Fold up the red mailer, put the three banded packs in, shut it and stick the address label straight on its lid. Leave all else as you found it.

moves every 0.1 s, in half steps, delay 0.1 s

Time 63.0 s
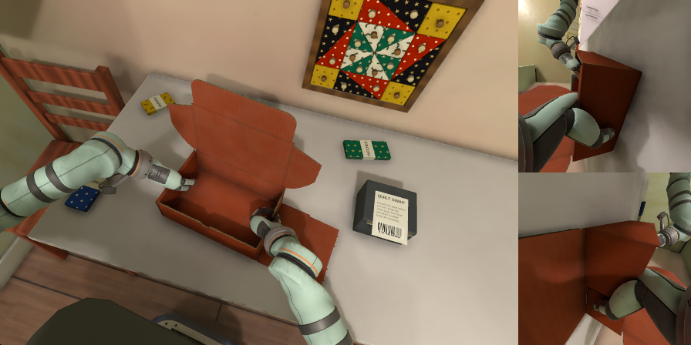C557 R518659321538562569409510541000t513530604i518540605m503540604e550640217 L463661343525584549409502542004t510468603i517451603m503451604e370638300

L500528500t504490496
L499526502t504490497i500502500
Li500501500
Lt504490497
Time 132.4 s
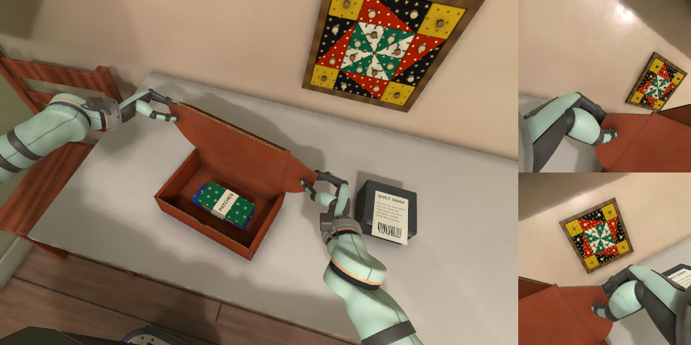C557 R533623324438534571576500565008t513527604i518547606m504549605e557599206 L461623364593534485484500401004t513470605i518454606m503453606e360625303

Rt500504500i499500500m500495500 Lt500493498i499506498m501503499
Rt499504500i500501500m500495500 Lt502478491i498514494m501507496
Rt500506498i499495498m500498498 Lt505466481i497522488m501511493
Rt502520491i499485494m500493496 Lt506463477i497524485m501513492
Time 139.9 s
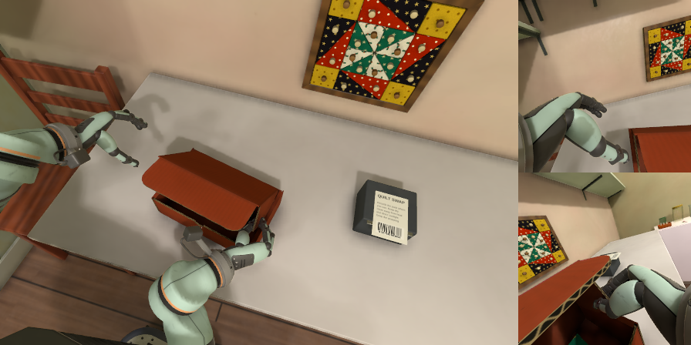C557 R509639307518542589598500480000t514532604i518542605m504542605e495653208 L450614336554583514496519402068t513501605i517420606m503420605e370632299

L554480481504526525500
L557482477504524525500
L565486473504524525500
L572490466504524525500
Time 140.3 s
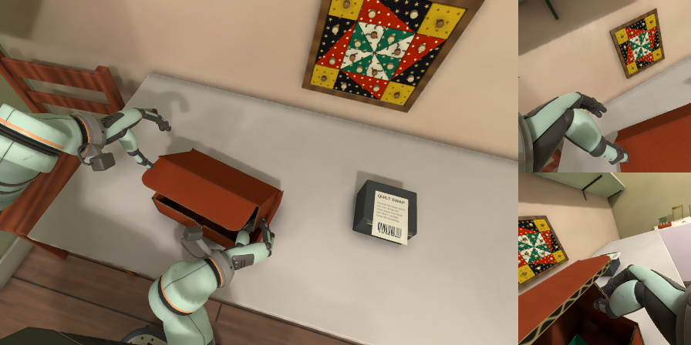C557 R509639307518542589598500480000t514532604i518542605m504542605e495653208 L461610332539592508474519405068t513501605i517420606m503420605e382624306

L584494458502524524500
L591498451503524522500
L594500448503524522500e576446504
L589502451503522520500e562426517
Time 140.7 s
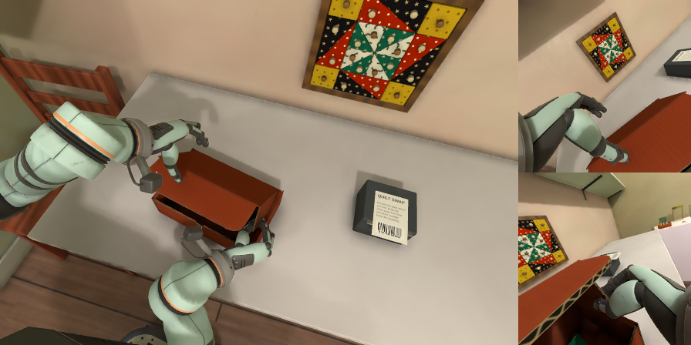C557 R509639307518542589598500480000t514532604i518542605m504542605e495653208 L479610324521598504453514413068t513501605i517420606m503420605e400615308

L563508465502516514500e538434516
L536512479501510508500e518458509
L516508489e506480505
hold
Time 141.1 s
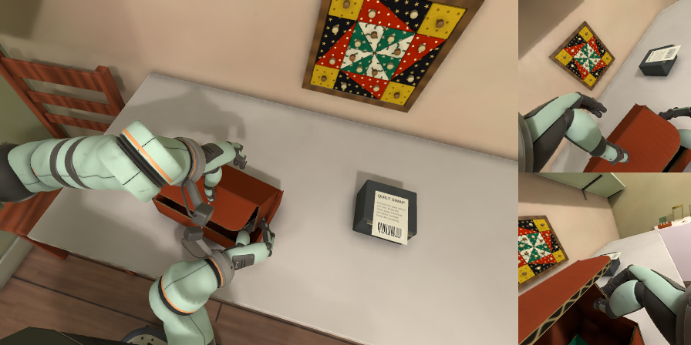C557 R509639307518542589598500480000t513532604i518542605m504542605e495653208 L493612316509600505442509419068t513501605i517420606m503420605e410602311

hold
Ri497473482m500492495
hold
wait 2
L496498499
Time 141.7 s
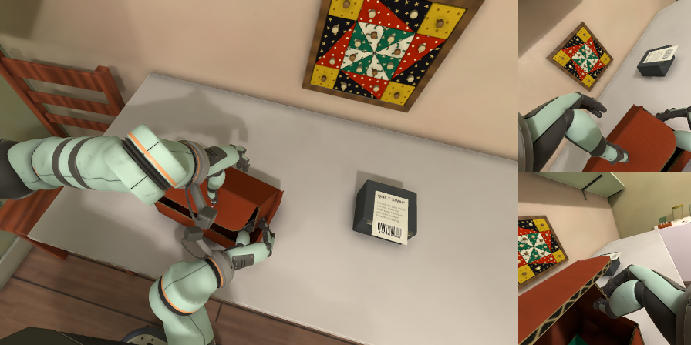C557 R509639307518542589598500480000t514532604i518542605m504542604e495653208 L494613315509599504441509420068t513501605i517420606m503420605e410601311

hold
Rm500493496
hold
hold
Rt500519492i498485493m499496498 L494508498
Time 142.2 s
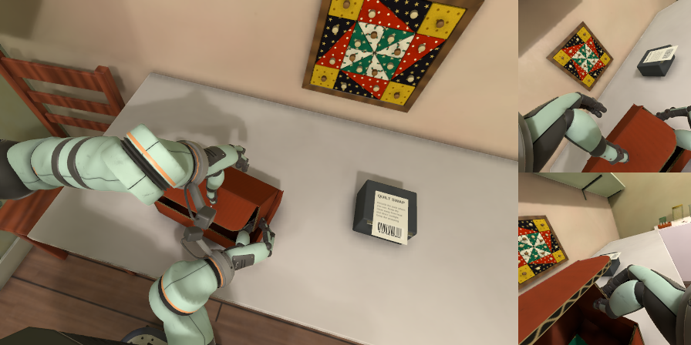C557 R509639307518542589598500480000t514532604i518542605m505542604e495653208 L494613315509599504441509420068t513501605i517420606m503420605e409601311

Rt500501500i500499500m499500500 L491522498500498500500
Rt500499500i500501500m500501500 L491528498
R497498498t500499500i500501500m500502500 L492530497
R492498484497490500500t500499499i500502499m500502499 L494528495
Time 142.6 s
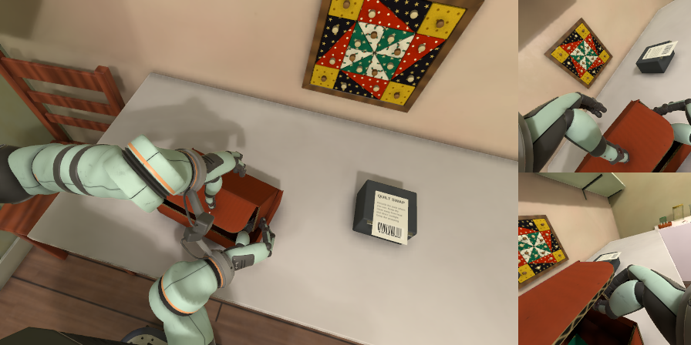C557 R509640307518542589598500480001t514530605i518544606m504543605e495653208 L493618315509599504442509419068t513501605i517420606m503420605e408604311

R491498466494482501500t500498499i500502499m500503500 L495520496
R506494452493476500500t500492499i500511499m500509500 L495510496500500500500
R524492451493470500500t499492500i500510500m500509501
R542492467490468500500e591474448
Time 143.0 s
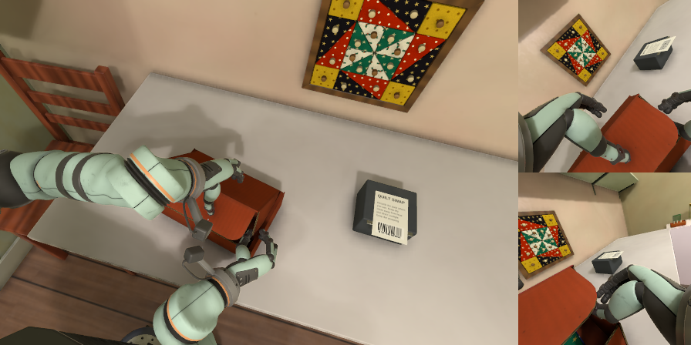C557 R509639300505546589600500495015t514522604i518550605m504549604e499653200 L492622315509600504442508419069t514502605i517420606m503420605e406607310

R554490491488466499500m499503501 Lt497499500
R547494520488464496500t499502500m499502500 Lt497499499
R535498543486466495500t500504500
R529500551486466495500e585446530 L497498500
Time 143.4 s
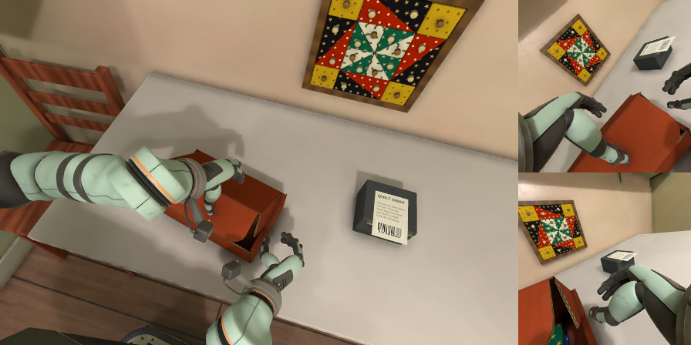C557 R519639300483554583598499521021t513521604i518555605m504554605e520646192 L492622314509600504442508419070t513503604i517420606m503420605e406607310

R528500553488466496500e583438532 Lt498497500
R528500553488466496500e575436536
R528500553489466494500e567434540
R525502553489466494500
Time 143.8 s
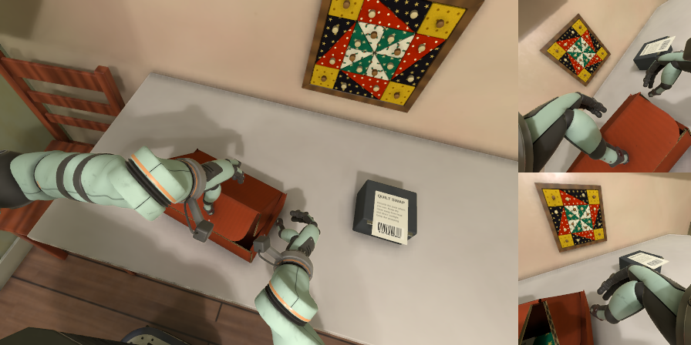C557 R524640312465562570589499545018t513524604i518555605m503555605e537633199 L492622314509600504442508419069t512502604i517420606m503420605e406607310

R522502554489464494500 Lt499498501
R512500551491464496500 Lt500498501
R503500547494464495500
R494502545496464495500
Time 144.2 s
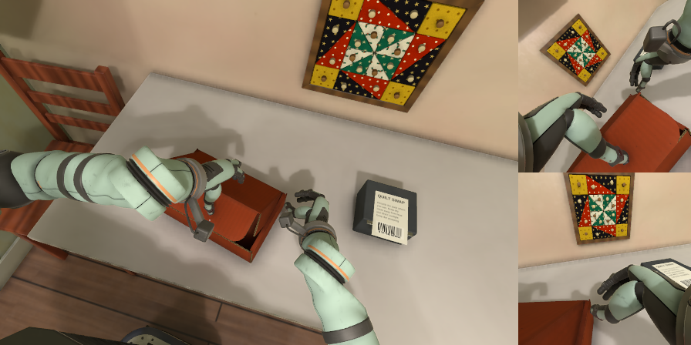C557 R528641322450568554574500568018t513524604i518555605m503555605e548619209 L492622315509600504442508419069t512502604i517420606m503420605e406607310

R491502546496464495500
R491502546496464495500
R493502547498464493500
R491502546498466493500 Lt500497500
